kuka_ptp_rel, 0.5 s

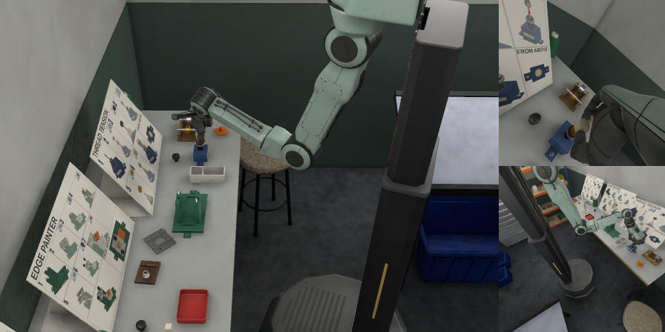R joints 9 11 97 -29 -84 49, 597 -167 98, -2 0 -100, 49 -87 -1, 11, tips 22 35 129, 24 76 130, 8 53 78, -13 51 69. Torso joints 743. Base. Camera -103 1222 1313, 26 -70 -66, -94 -34 -1

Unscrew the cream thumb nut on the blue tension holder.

PTP_REL {A1 9.23, A2 -3.04, A3 3.92, A4 23.63, A5 11.26, A6 -41.55}
GRIP(0.0)
SET_thumb({thumb_x 0.0, thumb_y 1.0, thumb_z -0.4})
SET_index({index_x 0.1, index_y -1.2, index_z -0.2})
SET_middle({middle_x 0.0, middle_y 0.9, middle_z -1.9})
SET_ring({ring_x 0.0, ring_y 0.8, ring_z -1.4})
